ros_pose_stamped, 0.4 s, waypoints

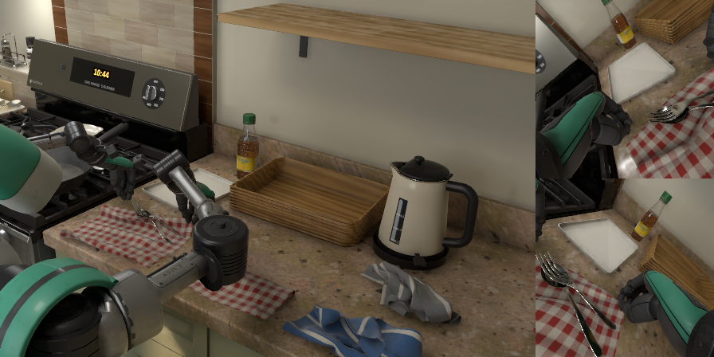R 642 62 947, 2 9 -100, 99 10 3, 0, tips 17 47 121, 23 58 125, 4 53 124, -12 52 122, -28 53 109. L 640 282 946, 2 -8 -100, -100 4 -2, 0, tips 14 -44 122, 21 -52 126, 4 -53 125, -13 -51 121, -28 -53 109. Base. Camera -308 -752 1638, 77 48 -42, 54 -84 4
right_pose: {position: {x: 0.6420, y: 0.0621, z: 0.9469}, orientation: {x: -0.669, y: -0.742, z: -0.038, w: 0.022}}
right_gripper: {position: 0.0000}
right_thumb: {thumb_x: 0.0170, thumb_y: 0.0474, thumb_z: 0.1211}
right_index: {index_x: 0.0233, index_y: 0.0577, index_z: 0.1252}
right_middle: {middle_x: 0.0039, middle_y: 0.0530, middle_z: 0.1235}
right_ring: {ring_x: -0.0125, ring_y: 0.0517, ring_z: 0.1220}
right_little: {little_x: -0.0278, little_y: 0.0534, little_z: 0.1091}
left_pose: {position: {x: 0.6398, y: 0.2817, z: 0.9457}, orientation: {x: 0.690, y: -0.722, z: 0.037, w: 0.021}}
left_gripper: {position: 0.0000}
left_thumb: {thumb_x: 0.0136, thumb_y: -0.0440, thumb_z: 0.1223}
left_index: {index_x: 0.0210, index_y: -0.0525, index_z: 0.1257}
left_middle: {middle_x: 0.0040, middle_y: -0.0533, middle_z: 0.1247}
left_ring: {ring_x: -0.0125, ring_y: -0.0511, ring_z: 0.1213}
left_little: {little_x: -0.0280, little_y: -0.0530, little_z: 0.1094}
base: {forward: 0.0000, left: 0.0000, turn_left: 0.000}

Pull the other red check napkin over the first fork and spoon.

right_pose: {position: {x: 0.6421, y: 0.0621, z: 0.9468}, orientation: {x: -0.669, y: -0.742, z: -0.038, w: 0.022}}
right_thumb: {thumb_x: 0.0185, thumb_y: 0.0669, thumb_z: 0.1102}
right_index: {index_x: 0.0203, index_y: 0.0408, index_z: 0.1181}
right_middle: {middle_x: 0.0047, middle_y: 0.0490, middle_z: 0.1213}
right_ring: {ring_x: -0.0125, ring_y: 0.0516, ring_z: 0.1220}
right_little: {little_x: -0.0277, little_y: 0.0533, little_z: 0.1091}
left_pose: {position: {x: 0.6398, y: 0.2817, z: 0.9456}, orientation: {x: 0.690, y: -0.722, z: 0.037, w: 0.021}}
left_thumb: {thumb_x: 0.0148, thumb_y: -0.0450, thumb_z: 0.1220}
left_index: {index_x: 0.0214, index_y: -0.0507, index_z: 0.1254}
left_middle: {middle_x: 0.0042, middle_y: -0.0534, middle_z: 0.1252}
left_ring: {ring_x: -0.0125, ring_y: -0.0513, ring_z: 0.1213}
left_little: {little_x: -0.0279, little_y: -0.0530, little_z: 0.1094}
